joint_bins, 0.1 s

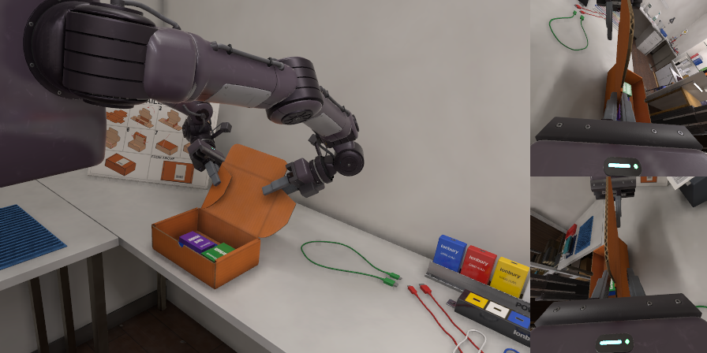R joints 81 12 -126 30 -55 83 48, 570 -105 965, -37 74 -56, 83 0 -56, 30. L joints 74 11 -116 27 -59 81 42, 554 63 943, -36 -82 -45, -83 6 55, 6. Torso joints 821. Base. Camera -207 -679 1387, 74 57 -37, 63 -77 8

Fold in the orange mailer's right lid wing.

130 135 127 136 125 125 122 80 128 128 128 128 128 128 128 0 128 128 128 128
